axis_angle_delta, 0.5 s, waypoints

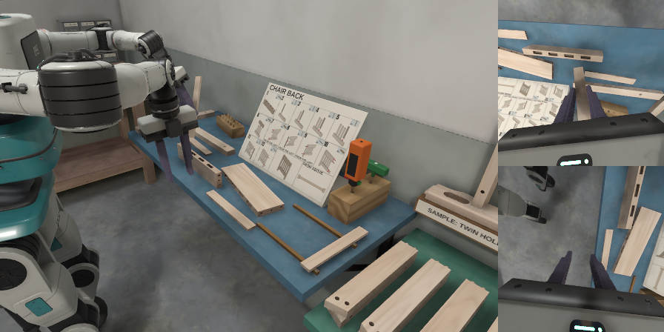R 418 -184 148, 9 1 -100, 98 18 9, 45. L 531 159 184, 40 -2 -91, -42 88 -21, 27. Base. Camera 316 -904 563, 33 81 -49, 93 -38 1

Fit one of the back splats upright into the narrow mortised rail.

right position: 0.0 0.0 0.0
left position: -1.1 -0.6 -1.8; rotation: 0.80 0.05 -0.60 15.7; gripper: 0.0
